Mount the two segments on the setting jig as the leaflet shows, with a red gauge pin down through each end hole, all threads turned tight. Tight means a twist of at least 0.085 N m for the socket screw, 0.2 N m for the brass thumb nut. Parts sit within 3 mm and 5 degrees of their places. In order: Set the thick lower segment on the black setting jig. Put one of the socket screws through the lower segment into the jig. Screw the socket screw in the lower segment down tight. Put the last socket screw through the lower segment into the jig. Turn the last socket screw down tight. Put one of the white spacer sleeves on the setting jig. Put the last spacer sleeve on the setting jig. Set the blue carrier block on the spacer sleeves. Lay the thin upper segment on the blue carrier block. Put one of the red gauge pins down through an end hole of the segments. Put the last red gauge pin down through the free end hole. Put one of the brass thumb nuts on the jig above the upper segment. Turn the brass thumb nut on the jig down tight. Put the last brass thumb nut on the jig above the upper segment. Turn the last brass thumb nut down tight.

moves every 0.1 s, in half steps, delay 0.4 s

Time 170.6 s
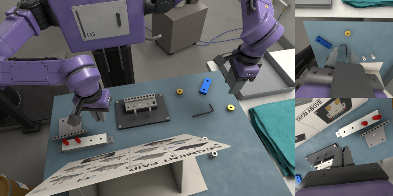C554 R460638329500600500401500489008e379596347 L568630351500600500501500400038e566554432

R549532551500418498500
R529538530502450498500
R514534514
R503522504
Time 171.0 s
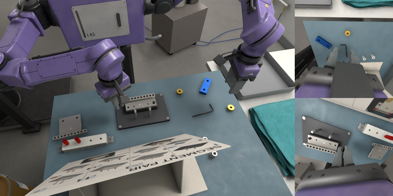C554 R474640343500600500439499421008e391603346 L568630351500600500501500400038e566553432

hold
hold
R500500500
hold
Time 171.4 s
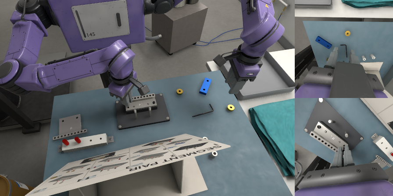C554 R477645346501600500452501412008e395609347 L568630351500600500501500400038e566553432

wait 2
R500502500
R500506498
R500510498
R500512498
R500514500
R500514500
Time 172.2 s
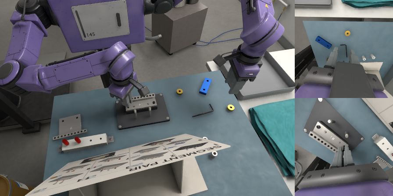C554 R477645346501600500452501412008e395610347 L568630351500600500501500400038e566553432

R500512500
R500512500
R500512500
R500512500
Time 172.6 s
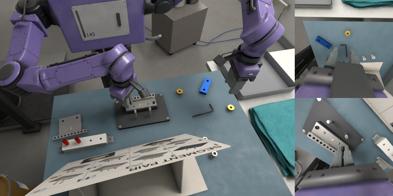C554 R477648345501600500452501412008e394611347 L568630351500600500501500400038e566553432

R500510500
hold
hold
hold
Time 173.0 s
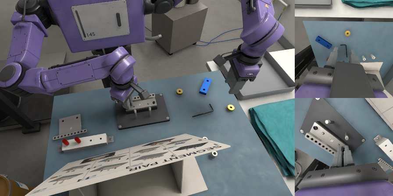C554 R477650345501600500452501412008e394613348 L568630351500600500501500400038e566553432

R500502500500548500500e500490498
R500502500500598502500
R500502500500636502500e490454491
R500502500500646502500e495452493
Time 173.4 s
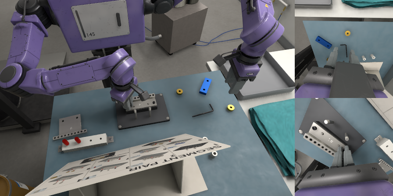C554 R477651345501600500452501412008e394613348 L568630351500600500501500400038e566553432

R500502500500648500500
R500502502500648500500e493448495
R500502502500648500500e497448496
R502502502502648500500
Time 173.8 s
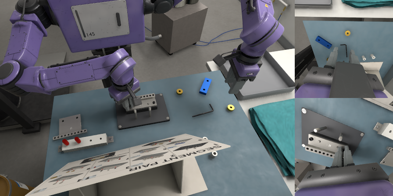C554 R477651345501600500413501451008e393607347 L568630351500600500501500400038e566553432

R502502502502650500500e498450500
R502502502502650500500
R502500502502648500500e503452504
R502500502502648500500
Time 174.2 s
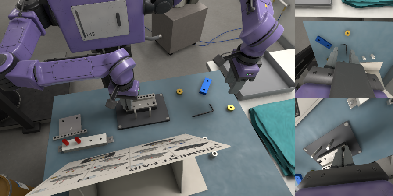C554 R476651345501600499407501537008e392598346 L568630351500600500501500400038e566553432

R504500499502648500500e510448509
R504500499502648500500e510446511
R504500499502648500500e512448512
R504500499500648500500e513446514
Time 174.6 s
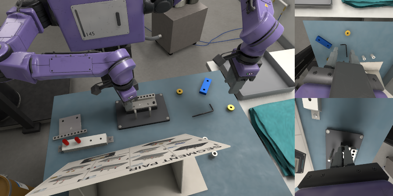C554 R476651345500600500470501595008e393588347 L568630351500600500501500400038e566553431

R504500499500650500500e513446516
R504500499500650500500
R504500499500648500500e518442523
R502500498500648500500e520444525
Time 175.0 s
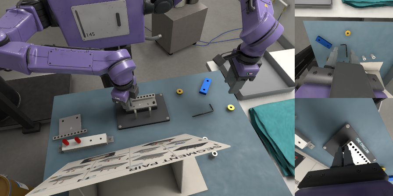C554 R476651346500600500555500583008e394579349 L568630351500600500501500400038e566553432

R502500498500648500500
R502500498500648500500e526444532
R502500500500648500500
R502500500500640500500e551422562
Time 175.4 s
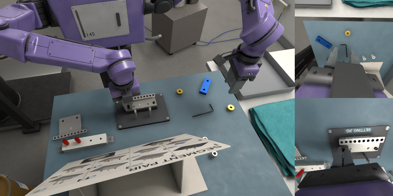C554 R477651346500600500600500498008e397569352 L568630351500600500501500400038e566553432

R502500500500600500500
R502500500498544500510e533458539
R500500498498466500505e510488512
R500500500498404500500
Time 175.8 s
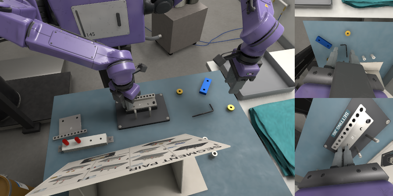C554 R477651346501600500570500429008e403558359 L568630351500600500501500400038e566553432

R500500500500366500500e474534468
R500500500500352500500
R502500498500350500500e464558453
R500500500500350500500
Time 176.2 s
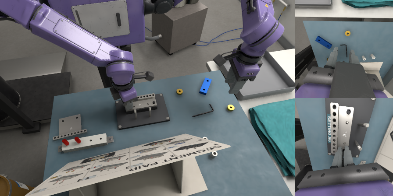C554 R477651346501600500556500417008e406554363 L568630351500600500501500400038e566553432

R500498500498350500500e469562461
R500500500498350498500
R500500500500350500500e475562470
R500500498500352500500
